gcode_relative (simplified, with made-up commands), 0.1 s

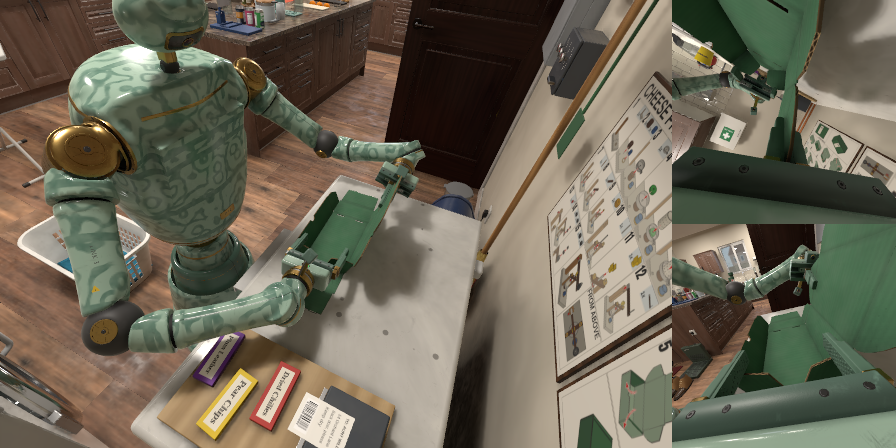R 485 -21 73, -3 99 -14, 100 3 0, 103. L 576 164 114, -3 -96 -26, 97 4 -25, 2. Base. Camera 696 -494 656, -26 67 -70, 90 42 7

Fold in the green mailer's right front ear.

T1 G91 G1 X-0.4 Y0.3 Z-2.1 A0.0 B0.0 C0.0 S83.9
T2 G91 G1 X-4.4 Y-0.4 Z-0.2 A0.0 B0.0 C0.0 S0.3
